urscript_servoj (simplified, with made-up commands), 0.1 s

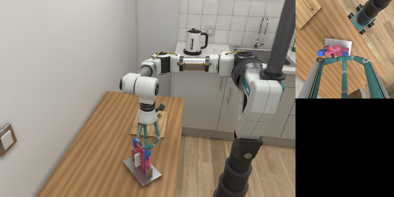R joints 84 13 -80 94 -96 99 151, 432 94 191, 0 0 -100, -33 94 0, 0, tips 0 -7 199, 5 1 200, -4 1 200. Torso joints 429. Base. Camera 332 834 894, 11 -85 -52, -99 -13 0
servoj([1.4729, 0.2268, -1.4035, 1.6484, -1.6710, 1.7215, 2.6376])
rq_move(255)
set_thumb([0.000, -0.007, 0.199])
set_index([0.005, 0.001, 0.200])
set_middle([-0.004, 0.001, 0.200])
set_torso([0.429])
set_base([0.000, 0.000, 0.0000])

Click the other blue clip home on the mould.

servoj([1.4735, 0.2266, -1.4096, 1.6482, -1.6681, 1.7135, 2.6388])
set_thumb([0.000, -0.003, 0.198])
set_index([-0.001, -0.002, 0.197])
set_middle([0.001, -0.002, 0.197])
set_base([0.000, 0.000, 0.0003])
